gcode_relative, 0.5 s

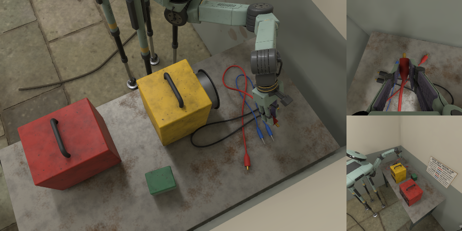R 812 -220 219, 47 -6 -88, -20 -98 -4, 22. Base. Camera 755 -672 1082, -23 26 -94, 78 63 -1

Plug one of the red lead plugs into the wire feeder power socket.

G91 G1 X0.0 Y0.0 Z0.0 A0.0 B0.0 C0.0 S0.0
M100 (base) -34.1 15.1 0.0
